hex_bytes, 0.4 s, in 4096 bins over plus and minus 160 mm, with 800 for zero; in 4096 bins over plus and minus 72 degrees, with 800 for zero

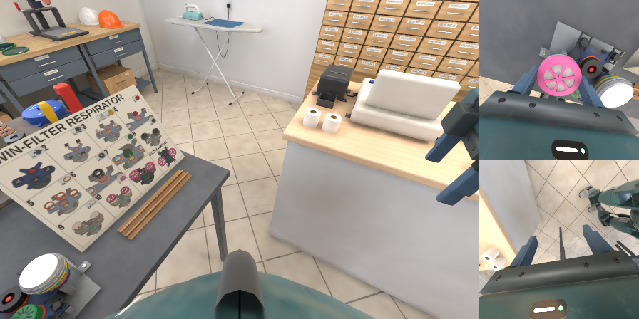R 328 254 223, -1 100 0, -41 -1 -91, 88. L -473 460 32, -1 100 0, 37 0 93, 76. Base. Head 0 45. Camera 569, 0 70 71, 100 0 0

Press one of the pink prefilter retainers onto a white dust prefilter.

80080080080080080033F7FF7FE7CB800800800382800800800800800
